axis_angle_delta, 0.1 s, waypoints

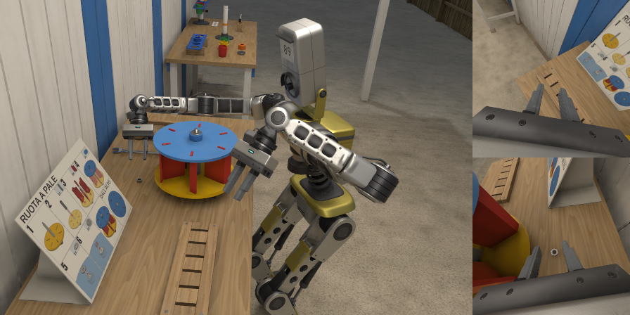R 590 -228 948, 19 68 -71, 96 -27 0, 40. L 455 376 1161, 60 23 -77, 36 -93 0, 30. Base. Camera 802 1195 1766, -34 -80 -50, -93 36 6

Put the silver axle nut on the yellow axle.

right position: 0.0 0.3 -3.2; rotation: 0.00 0.00 1.00 2.0
left position: 0.0 0.0 0.0
base: 0.0 0.0 0.0
